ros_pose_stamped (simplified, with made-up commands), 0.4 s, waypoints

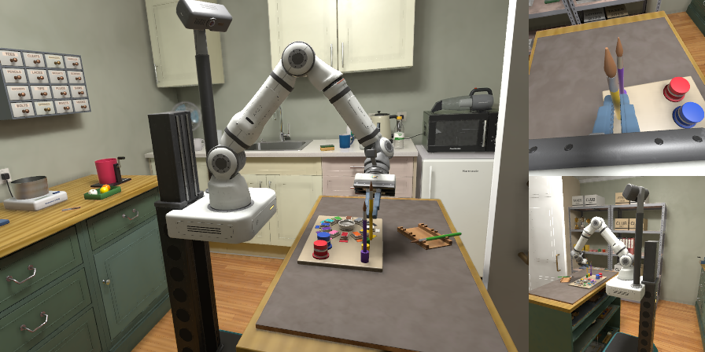R 539 -98 142, -6 -76 -64, -100 7 0, 8. Base. Camera 586 -1019 486, -35 91 -24, 94 34 -7
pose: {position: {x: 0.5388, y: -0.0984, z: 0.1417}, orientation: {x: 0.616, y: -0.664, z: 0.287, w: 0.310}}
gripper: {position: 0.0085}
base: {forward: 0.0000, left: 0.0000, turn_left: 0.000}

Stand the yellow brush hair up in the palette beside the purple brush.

pose: {position: {x: 0.5264, y: -0.1128, z: 0.1355}, orientation: {x: 0.616, y: -0.663, z: 0.287, w: 0.312}}
gripper: {position: 0.0064}
